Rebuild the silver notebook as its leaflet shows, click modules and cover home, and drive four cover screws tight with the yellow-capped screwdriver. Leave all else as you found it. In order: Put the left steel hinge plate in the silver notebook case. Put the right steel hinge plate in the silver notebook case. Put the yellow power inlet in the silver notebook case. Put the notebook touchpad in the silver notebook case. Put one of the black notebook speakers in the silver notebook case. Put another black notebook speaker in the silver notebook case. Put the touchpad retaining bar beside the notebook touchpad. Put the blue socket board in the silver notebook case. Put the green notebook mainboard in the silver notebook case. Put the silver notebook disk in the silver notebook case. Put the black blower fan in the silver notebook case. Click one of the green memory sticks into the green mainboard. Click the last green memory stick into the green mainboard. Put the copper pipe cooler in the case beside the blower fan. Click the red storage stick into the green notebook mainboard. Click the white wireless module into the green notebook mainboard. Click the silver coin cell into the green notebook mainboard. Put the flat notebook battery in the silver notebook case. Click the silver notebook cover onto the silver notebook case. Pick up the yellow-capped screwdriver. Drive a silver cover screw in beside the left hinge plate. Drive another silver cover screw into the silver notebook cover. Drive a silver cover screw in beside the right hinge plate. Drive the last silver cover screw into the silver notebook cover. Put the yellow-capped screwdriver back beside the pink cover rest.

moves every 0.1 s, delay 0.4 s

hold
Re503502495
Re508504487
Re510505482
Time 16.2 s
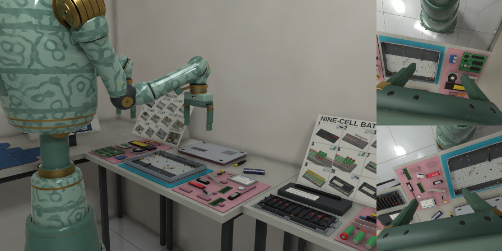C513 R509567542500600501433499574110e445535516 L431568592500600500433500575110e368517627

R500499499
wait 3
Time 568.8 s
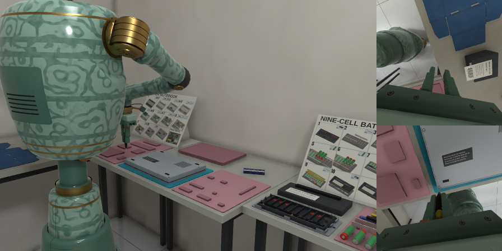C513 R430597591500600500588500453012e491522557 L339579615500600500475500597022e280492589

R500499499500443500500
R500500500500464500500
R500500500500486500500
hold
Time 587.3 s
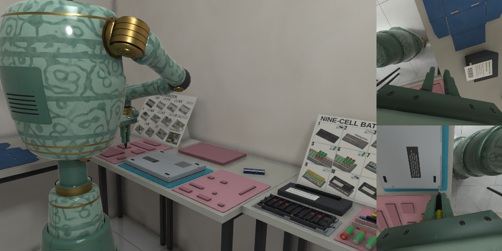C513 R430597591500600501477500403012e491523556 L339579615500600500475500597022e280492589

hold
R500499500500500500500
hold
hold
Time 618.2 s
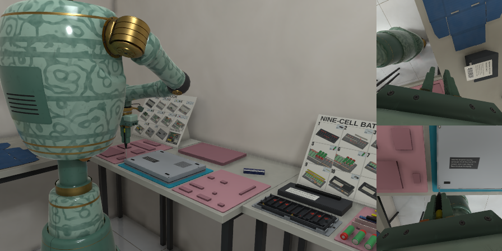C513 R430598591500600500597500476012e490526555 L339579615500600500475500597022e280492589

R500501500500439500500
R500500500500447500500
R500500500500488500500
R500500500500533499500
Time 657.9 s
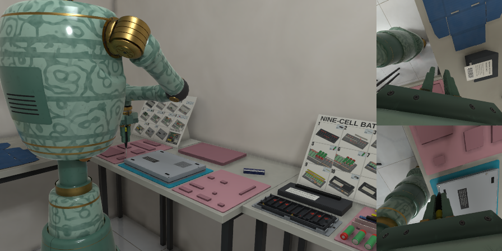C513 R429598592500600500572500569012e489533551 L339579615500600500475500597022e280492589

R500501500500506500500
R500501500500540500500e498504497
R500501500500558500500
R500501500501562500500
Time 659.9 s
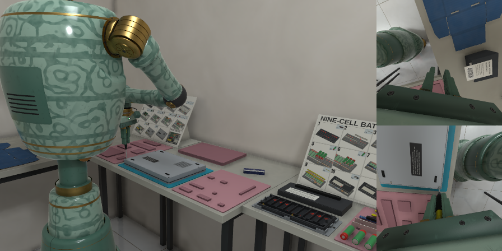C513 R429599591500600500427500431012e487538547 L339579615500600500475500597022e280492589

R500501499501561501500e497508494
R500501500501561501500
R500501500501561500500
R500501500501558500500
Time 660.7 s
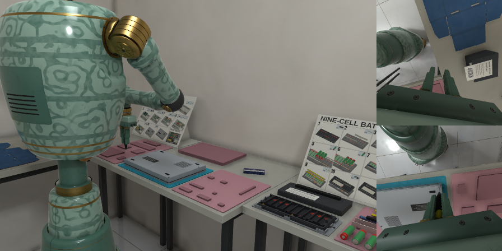C513 R429599591501600500437500578012e484542545 L339579615500600500476500597022e280492589

hold
hold
R500500499500475501500
R500498499500451500500
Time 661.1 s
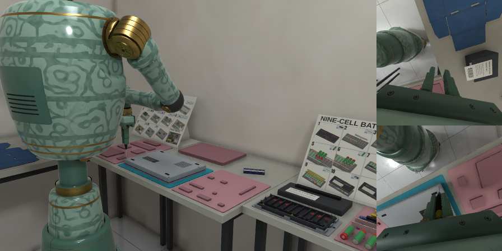C513 R429599591501600500447500585012e484542545 L339579615500600500475500597022e280492589

R500497499500440500500
R500496500499438500500
R501496500499438500500
R501496500499439500500e502497502
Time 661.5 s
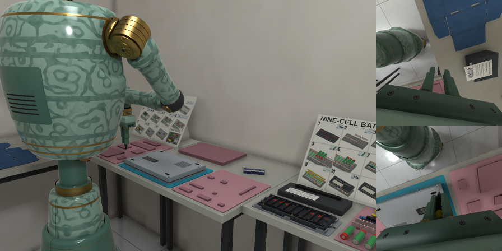C513 R429598591500600501416500554012e485541545 L340579615500600500476500597022e280492589

R501497500499440499500
R500498500500440499500
R500499500500439500500
R501499500500439500500
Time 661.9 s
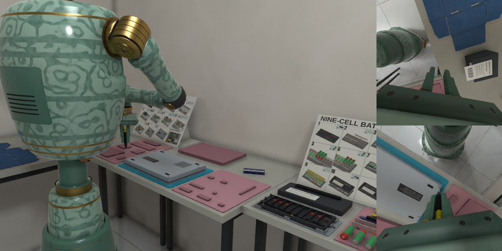C513 R429597591500600500405499468012e487539547 L339579615500600500475500597022e280492589

R501500500500439499500
R500500500500440499500
R500500500500440500500e500499500
R500499500500439500500
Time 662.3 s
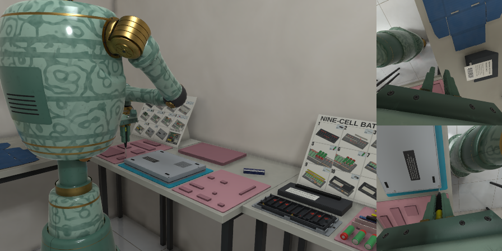C513 R430597591500600500465500406012e488538548 L339579615500600500475500597022e280492589

R501499500500439500500
R500500500500439500500
R500500500500439500500e500499501
R500500500500439500500
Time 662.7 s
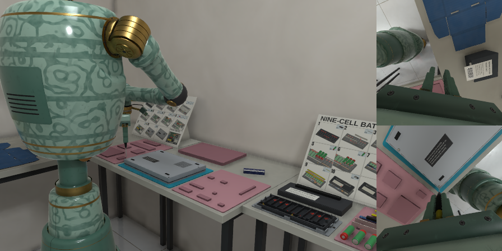C513 R429597591500600500551500414012e488536548 L339579615500600500475500597022e280492589

R500499500500440500500
R500499500500440500500
R499499500499439500500e499499502
R499500500499443500500
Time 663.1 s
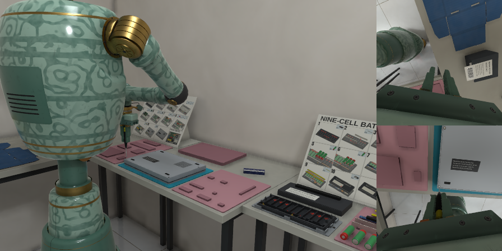C513 R429597591499600500597501475012e488535549 L339579615500600500475500597022e280492589

R499500500500464500500
hold
R500499500500498500500
hold
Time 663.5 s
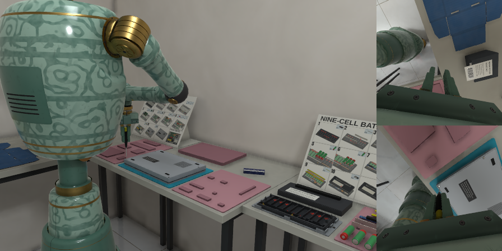C513 R429597592499600499578501563012e488535550 L339579615500600500476500597022e280492589

hold
R500500499
hold
hold
R500500500500499500500
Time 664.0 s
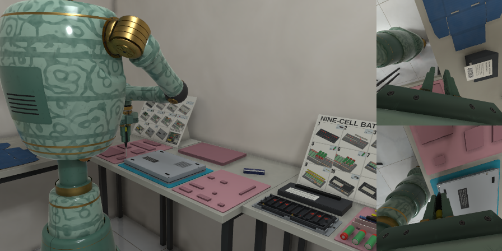C513 R429597592499600499575501567012e488534550 L339579615500600500475500597022e280492589

hold
hold
hold
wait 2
R503500499500500499500
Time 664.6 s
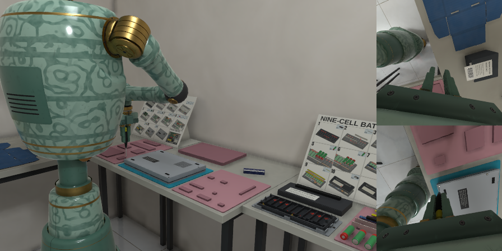C513 R429597592499600499574501567012e488534550 L339579615500600500475500597022e280492589

R505501499
R504504499
R501507499
R500506499
R500502500501500500500
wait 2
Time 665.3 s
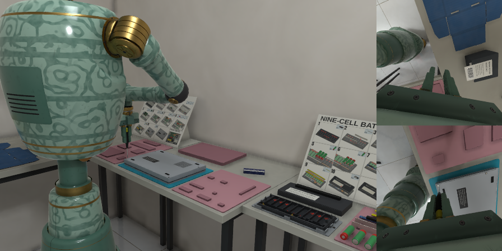C513 R431598591500600499574500567012e489535549 L340579615500600500476500597022e280492589

hold
R500501499
hold
hold
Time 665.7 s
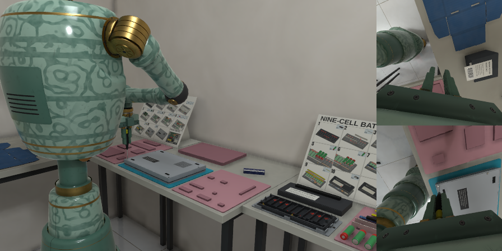C513 R430599591500600500574500567012e489535549 L339579615500600500475500597022e280492589

hold
R500501500
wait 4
R500498499
R500495499
R498494500
R496496501
R496498501
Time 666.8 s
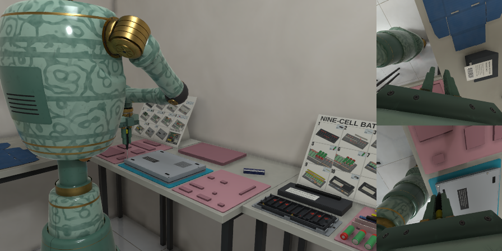C513 R430599591500600500574500567012e489535549 L339579615500600500476500597022e280492589

R498499500500500501500
hold
hold
hold
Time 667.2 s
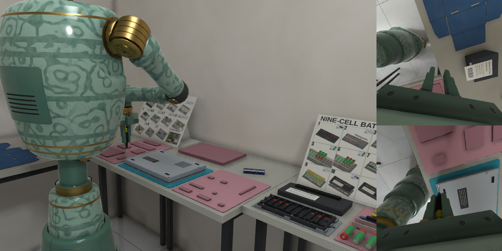C513 R429597591500600500574500567012e488535550 L339579615500600500475500597022e280492589

hold
hold
hold
hold
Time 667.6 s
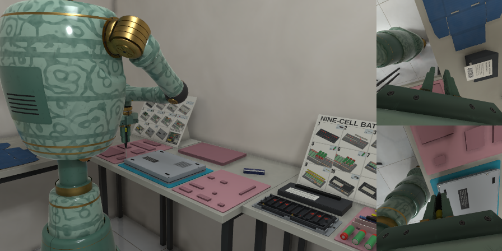C513 R429597591499600500574501567012e489535550 L339579615500600500475500597022e280492589

R500501500
R500502500500498500500
R500503500500488500500
R500503500500476499500
R500503500499470499500
R500503500500475500500
R500502499500507500500
R500502499501540500500
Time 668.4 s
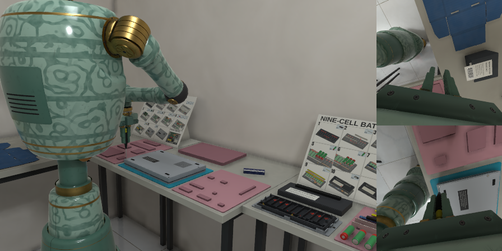C513 R429598592499600500566500575012e488535550 L339579615500600500475500597022e280492589

R500502499501558500500e498507495
R500502499501562500500
R501502499501563501500
R501502499501563501500
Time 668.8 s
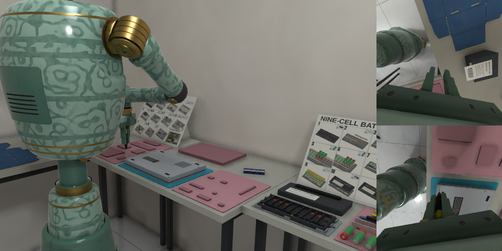C513 R429599592500600500558500582012e488535550 L339579615500600500475500597022e280492589

R501502499500563501500
R501502499500563501500
R501502499500562501500
R501502499500563501500
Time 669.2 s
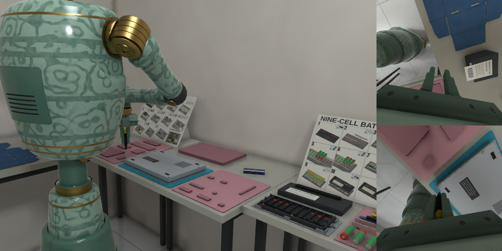C513 R429599591500600501600500508012e488537548 L339579615500600500476500597022e280492589

R500502499500562501500e497507495
R500502499500559500500
R500502499499538500500
R500502499499515500500
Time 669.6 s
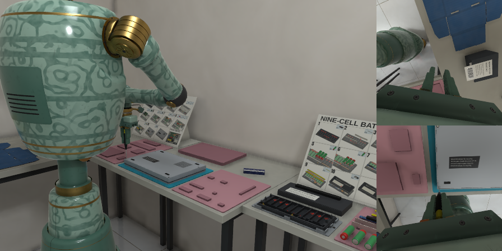C513 R429599591499600501560501420012e487538547 L339579615500600500476500597022e280492589

hold
R500502499500502500500
hold
hold
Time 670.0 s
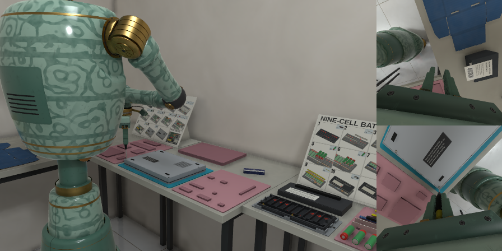C513 R429599591500600500510500401012e486539546 L339579615500600500475500597022e280492589

hold
R500500500500477500500
R500498500499452500500
R500497500499440500500
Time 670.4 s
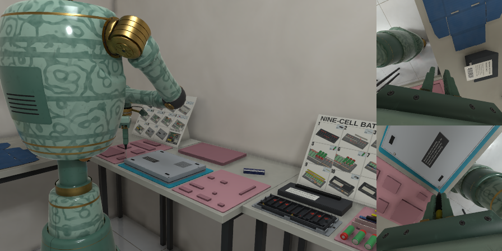C513 R429599591500600500510500400012e486539546 L339579615500600500475500597022e280492589

R500496500500439500500e501497502
R500496500500440500500e501498501
R500497499500440500500e501497502
R499498500500440500500
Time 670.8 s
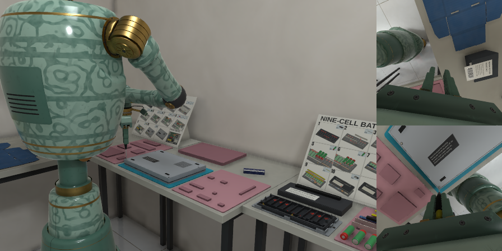C513 R429598591500600500561500421012e487538548 L339579615500600500476500597022e280492589

R500498500500439500500
R500498500500439500500
R500499499500443500500
R500500499500464500500
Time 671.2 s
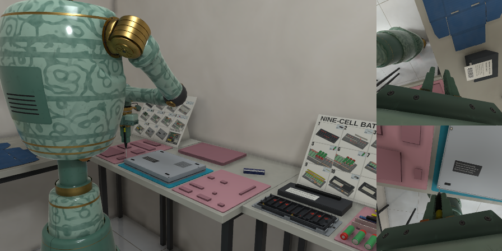C513 R429597591500600500599500485012e488536548 L339579615500600500475500597022e280492589

R500500500500486500500
hold
hold
hold
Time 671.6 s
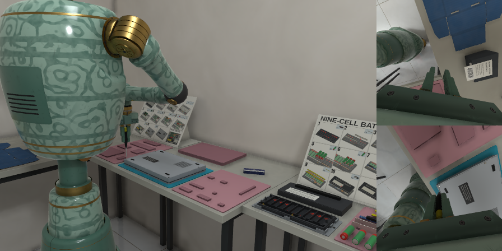C513 R429597591500600500576500565012e488535549 L339579615500600500475500597022e280492589

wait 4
R500494499e500501500
R500490499
hold
R500497500
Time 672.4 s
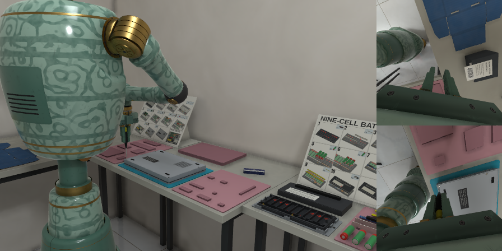C513 R429597592500600500574500567012e488535549 L339579615500600500475500597022e280492589

hold
hold
hold
B504497500
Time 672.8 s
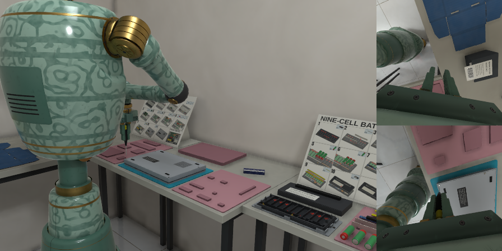C513 R429594591500600500574500567012e489534550 L339579615500600500476500597022e280492589

B511493501
B518489501
B523486501
B523485502
B521486502
